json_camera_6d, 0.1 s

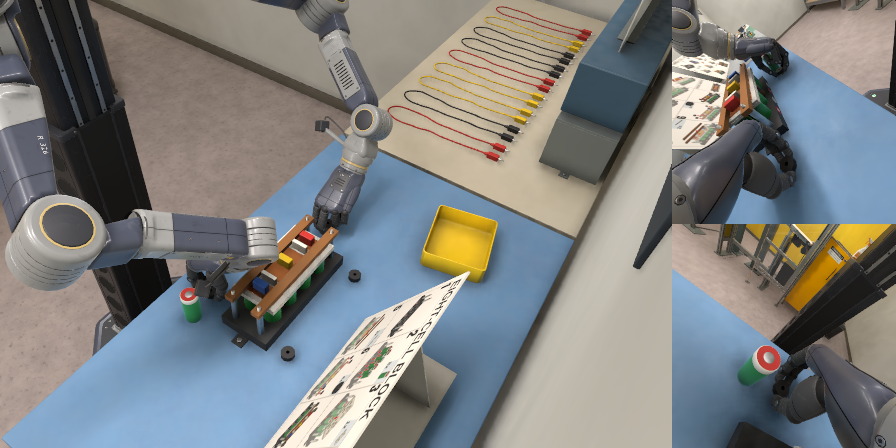R -239 128 1059, -5 68 73, -83 -44 35, 17, tips 15 30 124, 24 62 125, 6 63 125, -10 43 56, -22 42 51. L -15 -2 1195, -5 68 73, 56 -59 59, 17, tips 15 -30 124, 24 -63 125, 6 -62 125, -10 -43 56, -22 -41 51. Base. Camera 889, 5 -68 -73
{"right": {"position": [-0.239, 0.128, 1.059], "rotation": [-0.557, 0.585, -0.590, -0.829, -0.437, 0.349], "gripper": 0.017, "thumb": [0.015, 0.030, 0.124], "index": [0.024, 0.062, 0.125], "middle": [0.006, 0.063, 0.125], "ring": [-0.010, 0.043, 0.056], "little": [-0.022, 0.042, 0.051]}, "left": {"position": [-0.015, -0.002, 1.195], "rotation": [-0.828, -0.440, 0.348, 0.558, -0.586, 0.587], "gripper": 0.017, "thumb": [0.015, -0.030, 0.124], "index": [0.024, -0.063, 0.125], "middle": [0.006, -0.062, 0.125], "ring": [-0.010, -0.043, 0.056], "little": [-0.022, -0.041, 0.051]}, "base": [0.000, 0.000, 0.000]}

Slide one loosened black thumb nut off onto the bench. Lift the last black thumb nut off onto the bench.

{"right": {"position": [-0.239, 0.129, 1.059], "rotation": [-0.557, 0.585, -0.590, -0.829, -0.437, 0.350], "gripper": 0.019, "thumb": [0.015, 0.028, 0.124], "index": [0.024, 0.064, 0.125], "middle": [0.006, 0.065, 0.125], "ring": [-0.010, 0.043, 0.056], "little": [-0.021, 0.042, 0.051]}, "left": {"position": [-0.016, -0.001, 1.195], "rotation": [-0.828, -0.440, 0.348, 0.558, -0.587, 0.587], "gripper": 0.019, "thumb": [0.015, -0.029, 0.124], "index": [0.024, -0.065, 0.125], "middle": [0.006, -0.063, 0.125], "ring": [-0.010, -0.043, 0.056], "little": [-0.021, -0.041, 0.052]}, "base": [0.000, 0.000, 0.000]}
